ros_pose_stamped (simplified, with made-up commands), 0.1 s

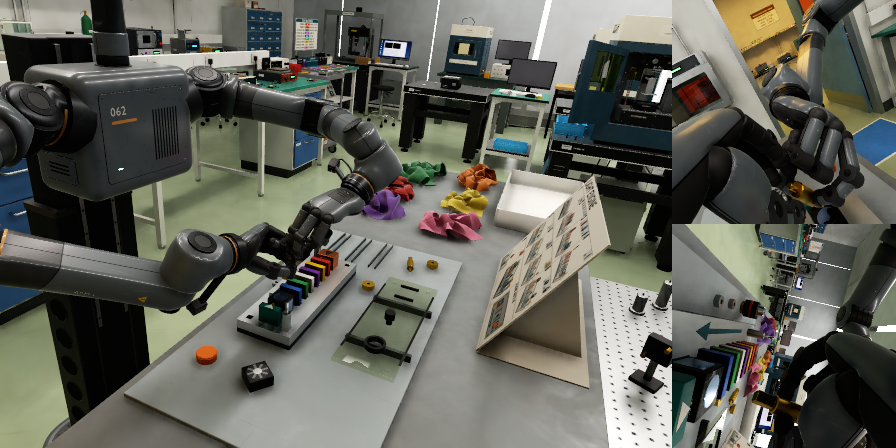R 514 -37 131, 68 61 -41, -61 78 15, 3, tips 17 32 108, 25 58 109, 6 45 64, -14 43 56. L 523 -33 162, -26 -34 -90, 6 93 -37, 22, tips 17 -27 124, 25 -64 125, 6 -67 124, -13 -41 67. Base. Camera 888 -691 545, -38 83 -40, 89 44 7
right_pose: {position: {x: 0.5143, y: -0.0374, z: 0.1311}, orientation: {x: -0.234, y: 0.807, z: 0.236, w: 0.488}}
right_gripper: {position: 0.0029}
right_thumb: {thumb_x: 0.0174, thumb_y: 0.0322, thumb_z: 0.1075}
right_index: {index_x: 0.0250, index_y: 0.0584, index_z: 0.1087}
right_middle: {middle_x: 0.0056, middle_y: 0.0448, middle_z: 0.0638}
right_ring: {ring_x: -0.0136, ring_y: 0.0430, ring_z: 0.0562}
left_pose: {position: {x: 0.5228, y: -0.0327, z: 0.1619}, orientation: {x: -0.055, y: -0.974, z: 0.180, w: 0.123}}
left_gripper: {position: 0.0222}
left_thumb: {thumb_x: 0.0168, thumb_y: -0.0272, thumb_z: 0.1236}
left_index: {index_x: 0.0251, index_y: -0.0645, index_z: 0.1245}
left_middle: {middle_x: 0.0056, middle_y: -0.0672, middle_z: 0.1244}
left_ring: {ring_x: -0.0131, ring_y: -0.0405, ring_z: 0.0668}
base: {forward: 0.0000, left: 0.0000, turn_left: 0.000}

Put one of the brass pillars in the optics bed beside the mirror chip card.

right_pose: {position: {x: 0.5173, y: -0.0372, z: 0.1332}, orientation: {x: -0.234, y: 0.808, z: 0.236, w: 0.486}}
right_gripper: {position: 0.0005}
right_thumb: {thumb_x: 0.0192, thumb_y: 0.0384, thumb_z: 0.1053}
right_index: {index_x: 0.0240, index_y: 0.0528, index_z: 0.1060}
right_ring: {ring_x: -0.0133, ring_y: 0.0417, ring_z: 0.0573}
left_pose: {position: {x: 0.5179, y: -0.0356, z: 0.1537}, orientation: {x: -0.057, y: -0.975, z: 0.177, w: 0.125}}
left_gripper: {position: 0.0136}
left_thumb: {thumb_x: 0.0169, thumb_y: -0.0312, thumb_z: 0.1236}
left_index: {index_x: 0.0251, index_y: -0.0605, index_z: 0.1245}
left_middle: {middle_x: 0.0056, middle_y: -0.0632, middle_z: 0.1244}
left_ring: {ring_x: -0.0131, ring_y: -0.0395, ring_z: 0.0668}
